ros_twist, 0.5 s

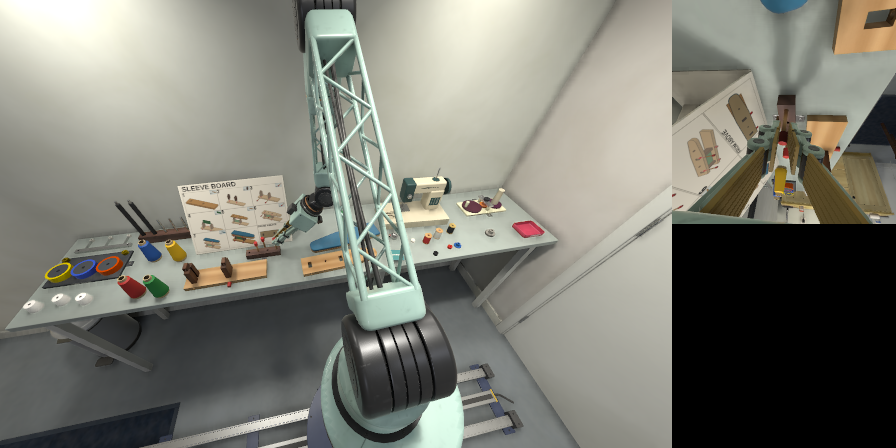R 641 -227 94, 51 40 -76, -62 78 0, 13. Base. Camera 30 145 850, 44 -56 -70, -79 -61 0

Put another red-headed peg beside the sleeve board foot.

twist: {linear: {x: -0.001, y: 0.021, z: 0.059}, angular: {x: -0.12, y: 0.07, z: 0.09}}
gripper: {position: 0.000}
cmd_vel: {linear: {x: 0.000, y: 0.000}, angular: {z: 0.000}}
